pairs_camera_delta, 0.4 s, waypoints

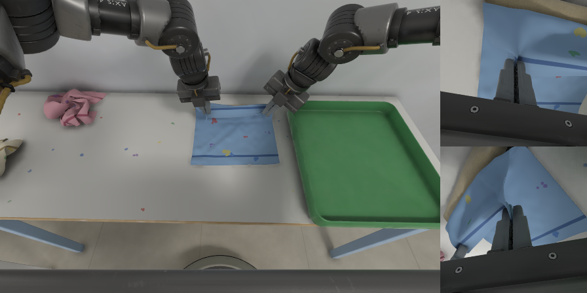R 148 -109 660, -34 42 84, 76 65 -2, 2. L -43 -114 662, 14 42 90, 99 -4 -14, 2. Base. Head 0 55. Camera 568, 0 -57 -82

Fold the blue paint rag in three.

R: position x=+7 y=+26 z=+18 rotation rx=+1.3 ry=-1.7 rz=-3.1 grip=+1 | L: position x=+6 y=+27 z=+17 rotation rx=-5.2 ry=-5.1 rz=+2.8 grip=+1 | base forward=+0 left=+0 turn_left=+0.0 | head pan=+0.1 tilt=+0.0
